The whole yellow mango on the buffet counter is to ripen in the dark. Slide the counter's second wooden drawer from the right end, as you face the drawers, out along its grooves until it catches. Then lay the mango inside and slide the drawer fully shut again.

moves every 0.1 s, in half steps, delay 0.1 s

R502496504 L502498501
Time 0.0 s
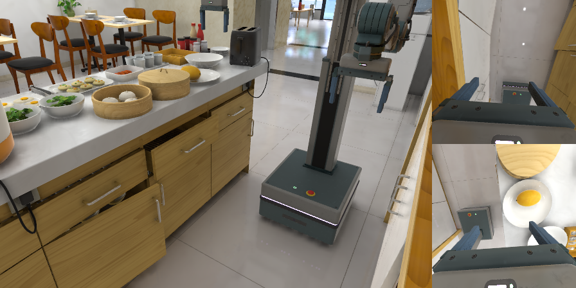C528 R501554615500600500417500556110e504485704 L596577446500600500417500556110e646543519

E490492
E465473
E431446
E399421
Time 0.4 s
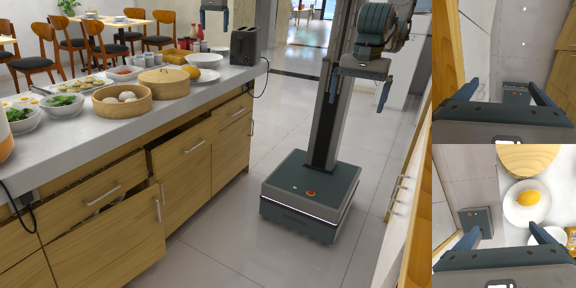C528 R501554615500600500417500556110e504485704 L596577446500600500417500556110e646543519

E378405
E374402
L504496501 E389413
E420438
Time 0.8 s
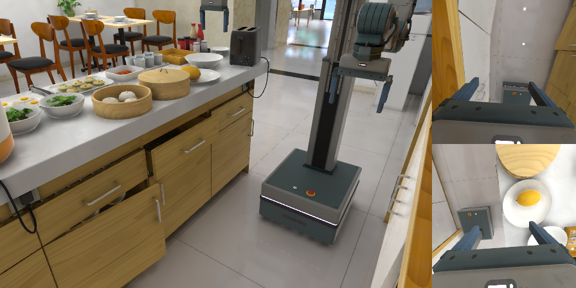C528 R501554615500600500417500556110e504485704 L596577446500600500417500556110e646543519

hold
hold
hold
hold
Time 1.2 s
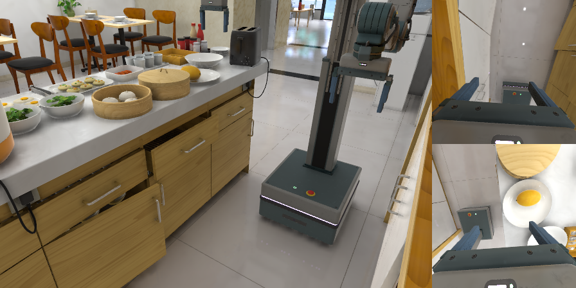C528 R501554615500600500417500556110e504485704 L596577446500600500417500556110e646543519

hold
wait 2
R497502495498500500500
R490510484494500501500
R482520467492502500500
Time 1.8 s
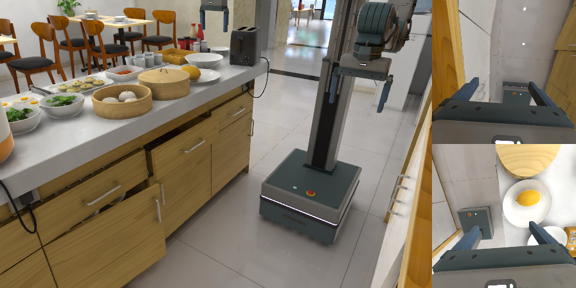C528 R500554615500600500417500556110e504487705 L596577446500600500417500556110e646543519

R477528456490502500460
R477536444489502498460
R476540434492500500460
R478546425494500499460
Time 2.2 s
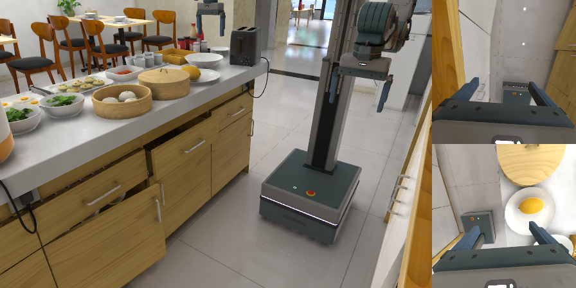C528 R496560606501600494418505557095e513523696 L596577446500600500417500556110e646543519

R483552418496502501460
R488564412499502504460
R493574409502502508460
R500584410506502509472
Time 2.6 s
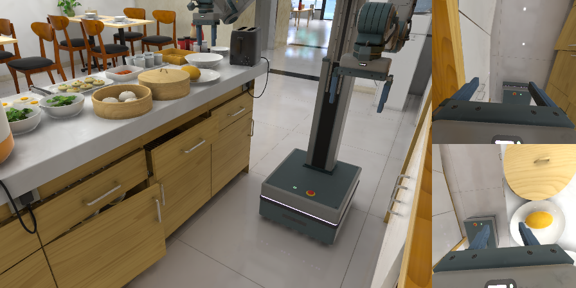C528 R492570592501600491418506557042e525549673 L596577446500600500417500556110e646543519

R504590413509502512500
R508594418511502514500
R509596422514502517500
R508598426517502519500
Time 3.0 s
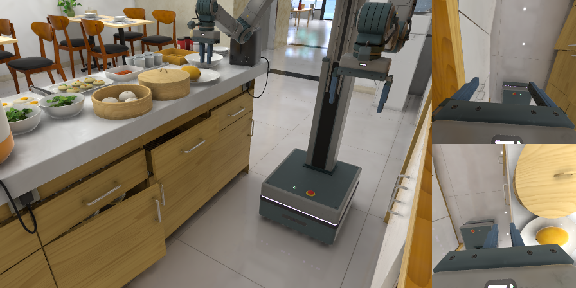C528 R492584579496600496419499558025e537561655 L596577446500600500417500556110e646543519

R504602429519502520500 L502498501
R497606435519502520500
R490610441521500522500
R479612454522498524500
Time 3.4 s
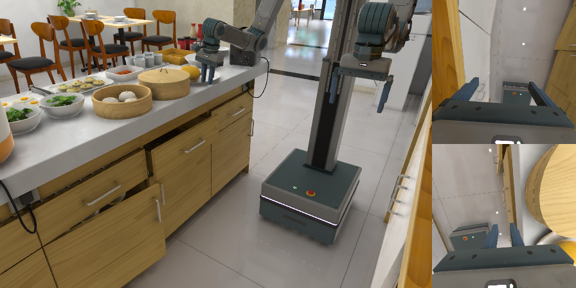C528 R493601566486599506420485559025e551567635 L596577446500600500417500556110e646543519

R469612464520498524500
R462606478518498523500
R460594489515498521500
R467574497512498516500
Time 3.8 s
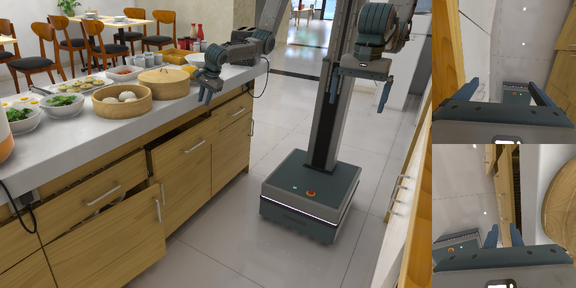C528 R488623557473594520423466555025e557566619 L596577446500600500417500556110e646543519

R474554502507498513500
R484528504
hold
hold
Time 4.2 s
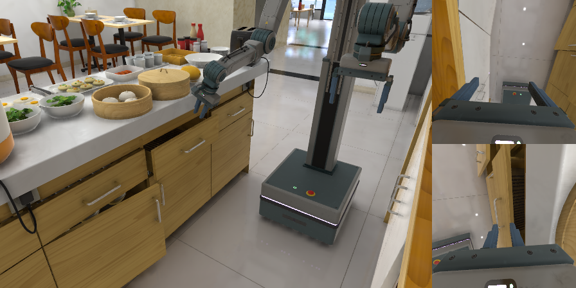C528 R484632557466591524425459552025e556564616 L596577446500600500417500556110e646543519

R499498504
hold
L502498501
R500506502e497506495 L502506501e499504496
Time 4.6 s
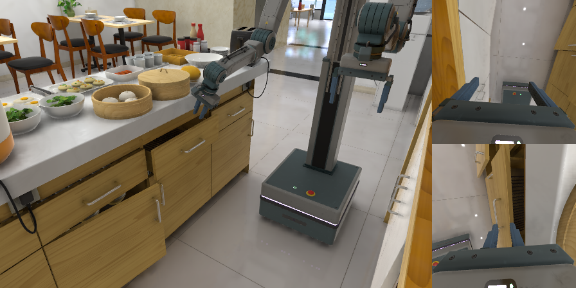C528 R484632557466591523425459552025e556564616 L596577446500600500417500556110e646543519

R500520502e497520495 L502520501e499518496
R502538501e499536494 L502538501e499536496
R502552500e498546492 L500554502e500546498
R502562500e498548490 L500562502e500552498
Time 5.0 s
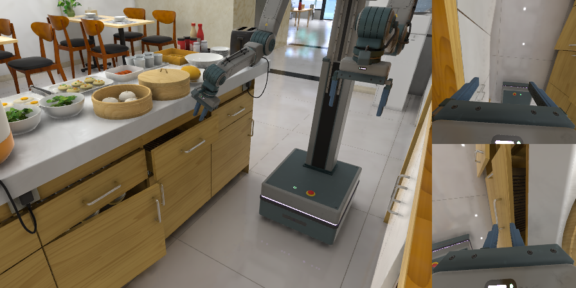C528 R484637557466591523425459552025e556570616 L597582446500600500417500556110e646548519

R500558500e496548493 L500558502e500550498
R500552502e497548495 L502550501e500548498
R500544502e497548497 L502544501e499546496
R500544502e497548497 L502546501e499546496
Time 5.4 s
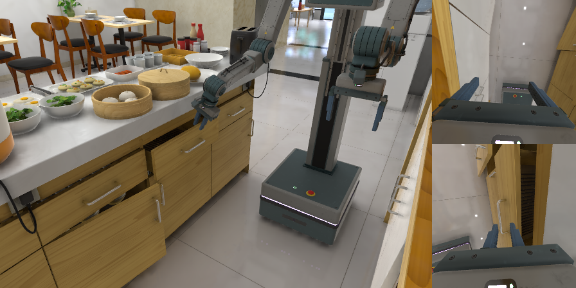C528 R484647557466591523425459552025e556578615 L596592446500600500417500556110e646558519

R502546501e497548495 L502548501e497548497
R502548501e499548494 L500548502e497548497
R502544501e499550496 L500544502e497546497
R500532502e500548498 L500532502e497542495
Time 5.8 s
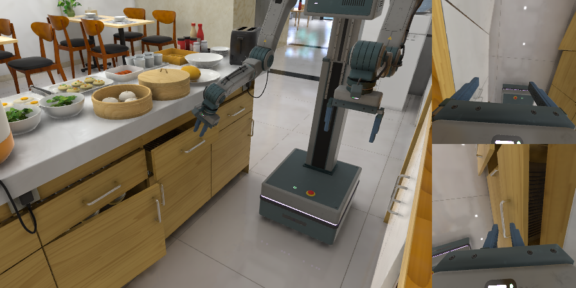C528 R484656557466591523425459552025e556587615 L597601446500600500417500556110e646566519

R500516502e500532498
hold
hold
R502498501 L502498501
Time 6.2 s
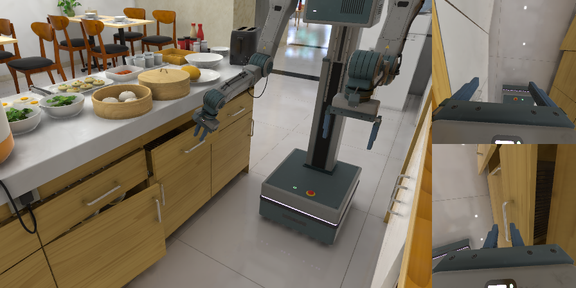C528 R483659557466591523425459552025e556592616 L596604446500600500417500556110e646570519

hold
hold
R491520506
R480542513
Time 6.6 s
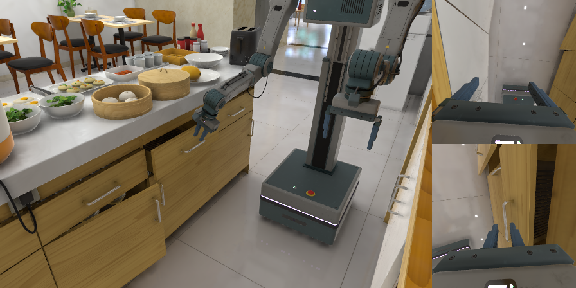C528 R484659557466591523425459552025e556591616 L596604446500600500417500556110e646570519

R470566519
R466574520
R469570517
R477554516500500500500
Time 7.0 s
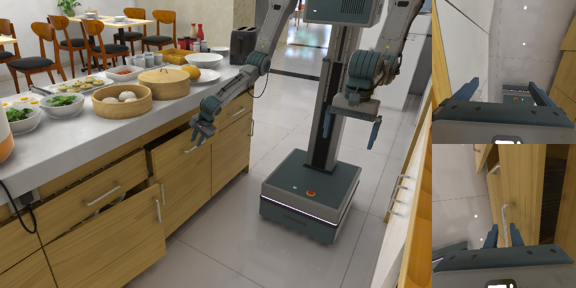C528 R478671560466591524425459552025e550588612 L596604446500600500417500556110e646570519

R484540512
R490528511
R495516505
R499506504
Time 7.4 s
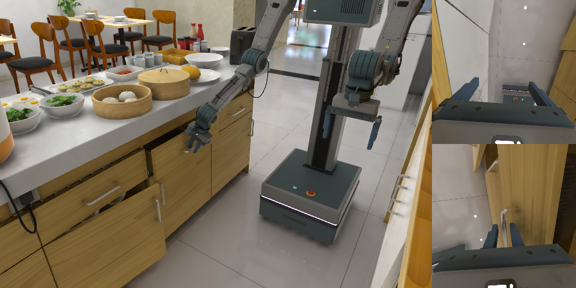C528 R475678562466591524425459552025e547584609 L596604446500600500417500556110e646570519

R500500502
R500496502500500500475
hold
R502496501
hold
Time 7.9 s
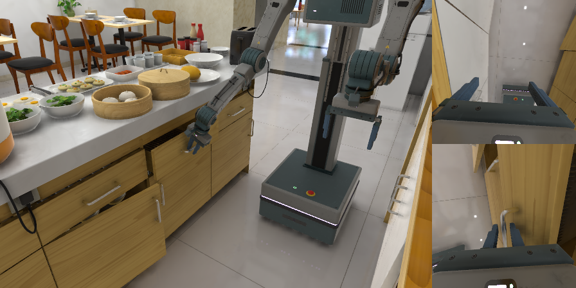C528 R475679562466591524425459552025e546584609 L596604446500600500417500556110e646570519

hold
hold
R506498499
R525498486
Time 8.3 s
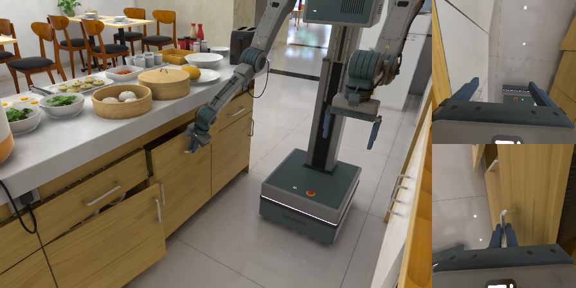C528 R475679562466591524425459551010e546584609 L596604446500600500417500556110e646570519

R548498468497502497500
R579498449495502495500
R596498437494502493500
R607498428492502494500
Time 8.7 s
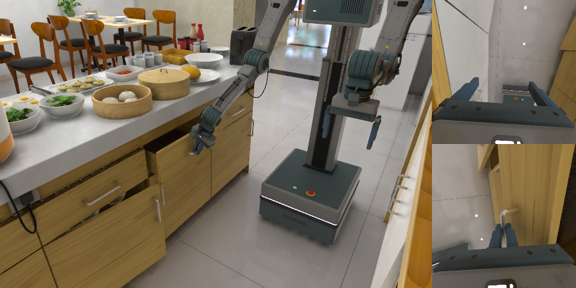C528 R482679557467592523424460551010e550585607 L596604446500600500417500556110e646570519

R608498426492502492500
R608500426492502492500
R608500426492502492500
R608500426492502492500
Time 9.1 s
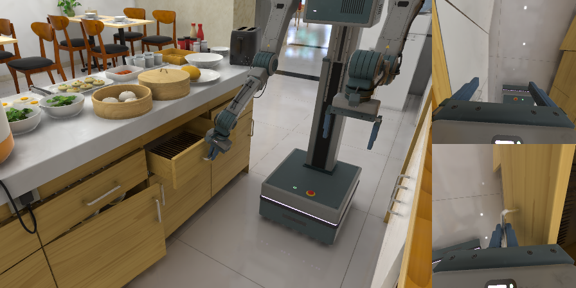C528 R500679545471593521423464553010e559587603 L597604446500600500417500556110e646570519

R608500424492502492500
R608500426492502492500
R608500424492502492500
R606500424492502492500
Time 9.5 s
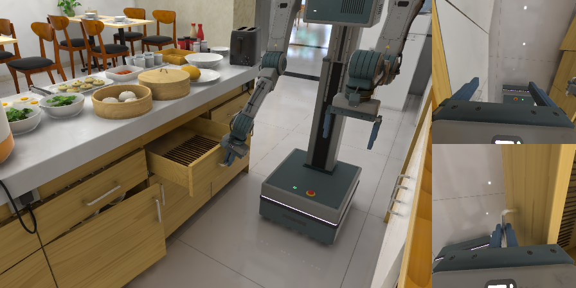C528 R518679533475595518421469553010e567585595 L597604446500600500417500556110e646570519

R600500428492502492500
R588500437492502494500
R572500446
R553500461
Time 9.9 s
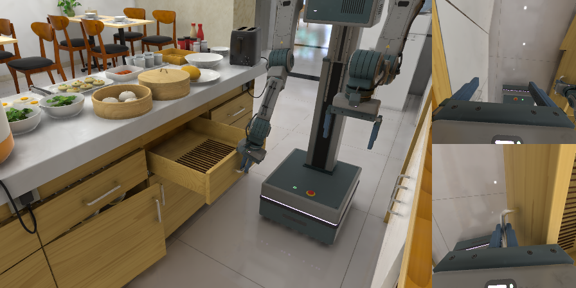C528 R534679522479596516420474554010e573580587 L597604446500600500417500556110e646570519

R538500471
R523498482
hold
hold
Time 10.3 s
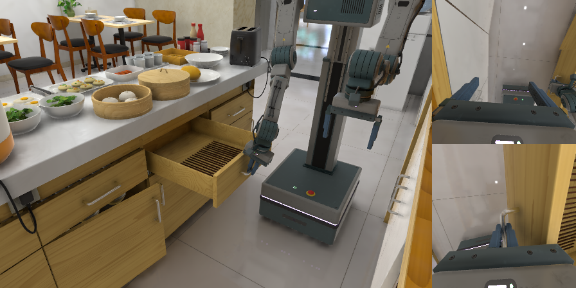C528 R540679518479596516420474554010e574576581 L596604446500600500417500556110e646570519

hold
R508498490 L502500500
L502500500
hold
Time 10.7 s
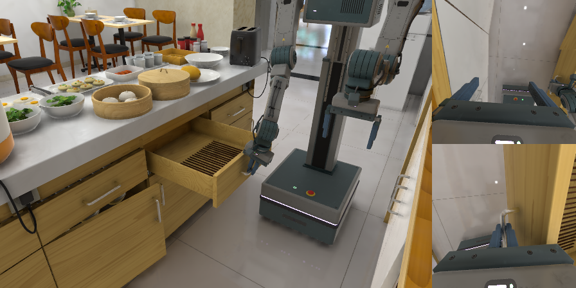C528 R540679518479596516420474554010e574576581 L596604446500600500417500556110e646570519

hold
R510498489496502499515
L502498500
hold
hold
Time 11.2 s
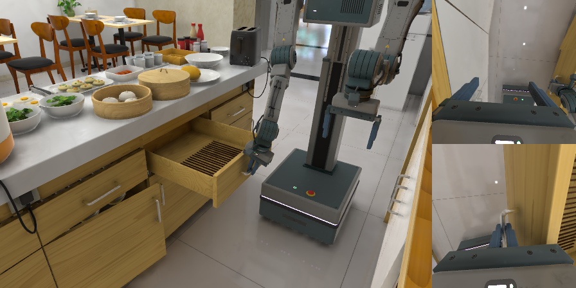C528 R541679517480597515420475554025e575576581 L596604446500600500417500556110e646570519

hold
R502498501
R502494501498500499500 L499496504
R499480496
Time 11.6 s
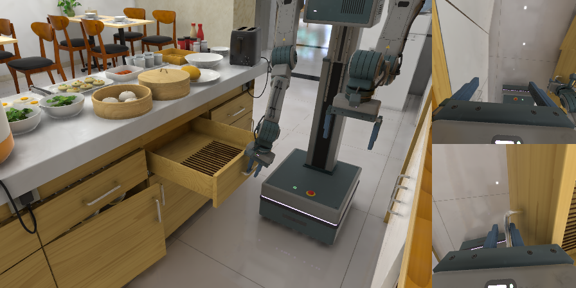C528 R541679516480597515420475555025e575575581 L597604446500600500417500556110e646570519

R498460490
R494428481
R489402478
R479382482498504499500
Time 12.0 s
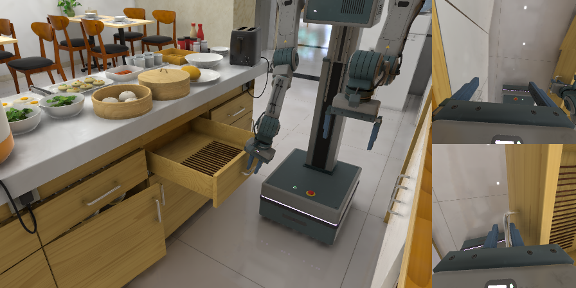C528 R540672514480597514420476555025e577578583 L597604446500600500417500556110e646570519

R469376491497510497500
R453378509494516491500
R440386526491522490500
R428396545487526489500
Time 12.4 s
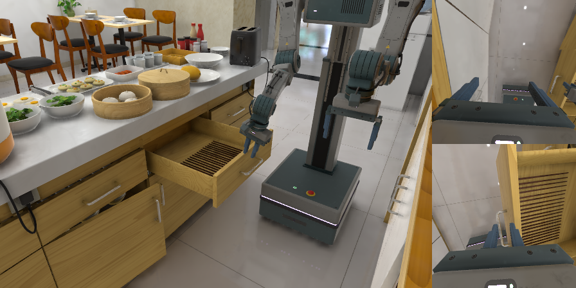C528 R534651513484598513423480560025e580581587 L597604446500600500417500556110e646570519

R425404556485528487540
R423412567485530487540
R422414571485530487540
R425418575485530489540
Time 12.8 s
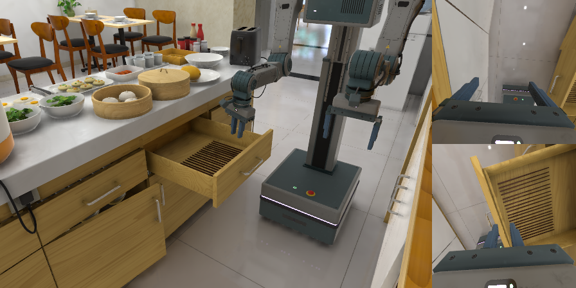C528 R522635522493600506433491574025e573586595 L597604446500600500417500556110e646570519

R423420577483530490540
R426420579484530491540
R426422581484530491530
R431420582484530491500
